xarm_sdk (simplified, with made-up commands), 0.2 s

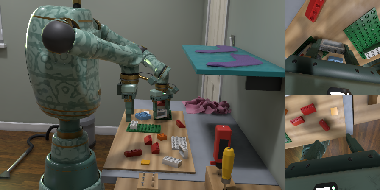R 325 -331 189, 1 0 -100, 0 -100 0, 75. L 441 91 65, 1 1 -100, -80 -60 -2, 63. Base. Camera 433 -1426 551, -6 97 -25, 100 6 2
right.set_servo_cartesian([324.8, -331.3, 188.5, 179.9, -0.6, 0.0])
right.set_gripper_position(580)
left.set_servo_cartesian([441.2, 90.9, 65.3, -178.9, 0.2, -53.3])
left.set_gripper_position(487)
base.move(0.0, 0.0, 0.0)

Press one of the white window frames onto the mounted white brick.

right.set_servo_cartesian([324.5, -331.5, 188.5, 179.9, -0.6, 0.0])
left.set_servo_cartesian([407.5, 68.7, 73.9, -178.9, 0.2, -40.3])
left.set_gripper_position(410)
base.move(-0.1, 0.0, 0.0)
